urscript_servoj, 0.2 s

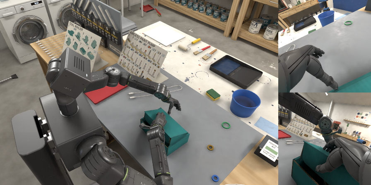R joints 37 36 -64 115 20 -36 62, 478 33 123, 12 59 -80, 86 34 38, 55, tips 11 6 105, 18 73 105, 3 75 105, -10 76 102, -23 74 92. L joints 70 23 -90 63 61 -45 68, 654 70 52, -10 -37 -92, -97 -15 17, 81, tips 13 16 101, 18 -89 104, 3 -89 105, -11 -90 102, -24 -88 86. Torso joints 789. Base. Camera 9 -597 1089, 36 62 -69, 86 -51 0
servoj([0.6391, 0.6297, -1.1133, 2.0020, 0.3416, -0.6253, 1.0868]) # right
rq_move(80) # right
set_thumb([0.011, 0.006, 0.105]) # right
set_index([0.018, 0.073, 0.105]) # right
set_middle([0.003, 0.075, 0.105]) # right
set_ring([-0.010, 0.076, 0.102]) # right
set_little([-0.023, 0.074, 0.092]) # right
servoj([1.2257, 0.3945, -1.5693, 1.1081, 1.0691, -0.7804, 1.1823]) # left
rq_move(0) # left
set_thumb([0.013, 0.016, 0.101]) # left
set_index([0.018, -0.089, 0.104]) # left
set_middle([0.003, -0.089, 0.105]) # left
set_ring([-0.011, -0.090, 0.102]) # left
set_little([-0.024, -0.088, 0.086]) # left
set_torso([0.789])
set_base([0.000, 0.000, 0.0000])

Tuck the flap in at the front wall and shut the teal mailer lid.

servoj([0.8025, 0.6221, -1.1993, 1.9735, 0.6066, -0.7851, 1.0872]) # right
rq_move(122) # right
set_thumb([0.011, 0.011, 0.105]) # right
set_middle([0.003, 0.072, 0.105]) # right
set_ring([-0.010, 0.074, 0.103]) # right
set_little([-0.023, 0.074, 0.091]) # right
servoj([1.2281, 0.3956, -1.5688, 1.1121, 1.0699, -0.7845, 1.1846]) # left
set_thumb([0.016, 0.019, 0.099]) # left
set_index([0.018, -0.090, 0.104]) # left
set_little([-0.024, -0.087, 0.086]) # left
set_torso([0.788])
set_base([0.000, 0.000, 0.0001])
